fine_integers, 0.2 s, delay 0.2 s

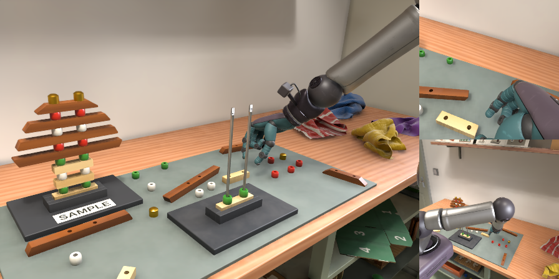R 585 -88 59, 1 43 -90, 100 -3 0, 16, tips 15 25 124, 15 69 126, 6 43 74, -10 40 66, -21 39 59. Base. Camera 29 537 394, 71 -62 -33, -64 -77 4
58505,-8762,5886,-20090,-19448,-4528,1595,1510,2526,12411,1486,6903,12556,585,4339,7375,-981,4028,6584,-2142,3916,5938,0,0,0

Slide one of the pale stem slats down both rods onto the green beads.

58651,-6231,3106,-20069,-19610,-4437,1549,1513,2535,12412,1467,6849,12546,587,4308,7336,-985,4019,6574,-2107,3921,5898,3,14,0
